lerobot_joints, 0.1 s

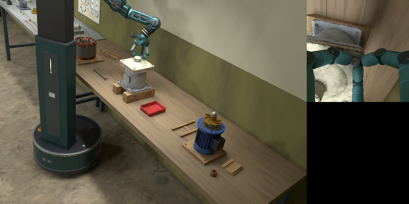R joints 82 52 29 -24 -115 -37, 103 -486 223, -1 1 -100, 66 -75 -1, 15, tips 0 -19 136, 14 8 135, -10 6 137. Torso joints 834. Base. Camera -1612 -1149 986, 82 25 -51, 37 -92 13
{"j1.pos": 82.4, "j2.pos": 52.5, "j3.pos": 28.6, "j4.pos": -23.6, "j5.pos": -114.7, "j6.pos": -36.8, "grip.pos": 10, "thumb_x.pos": 0.0, "thumb_y.pos": -19.1, "thumb_z.pos": 135.9, "index_x.pos": 13.6, "index_y.pos": 7.8, "index_z.pos": 134.6, "middle_x.pos": -10.4, "middle_y.pos": 6.0, "middle_z.pos": 136.9, "t1.pos": 834.2, "forward.pos": 0.0, "left.pos": 0.0, "turn_left.pos": 0.0}

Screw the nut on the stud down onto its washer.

{"j1.pos": 81.8, "j2.pos": 49.6, "j3.pos": 34.8, "j4.pos": -27.0, "j5.pos": -115.1, "j6.pos": -44.2, "grip.pos": 9, "thumb_x.pos": 0.0, "thumb_y.pos": -19.1, "thumb_z.pos": 135.8, "index_x.pos": 12.5, "index_y.pos": 7.8, "index_z.pos": 134.6, "middle_x.pos": -8.8, "middle_y.pos": 5.5, "middle_z.pos": 136.4, "t1.pos": 834.1, "forward.pos": -0.1, "left.pos": 0.0, "turn_left.pos": 0.0}
